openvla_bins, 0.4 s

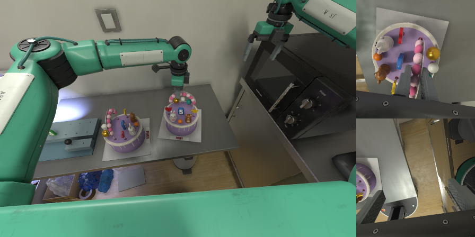R 337 -257 562, -1 61 79, 100 -5 5, 110. L 1 -114 639, -1 61 79, 11 -79 60, 15. Base. Camera 637, 0 -61 -79

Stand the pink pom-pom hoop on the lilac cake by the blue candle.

128 128 128 128 128 128 255 128 129 131 128 128 128 27 128 128 128
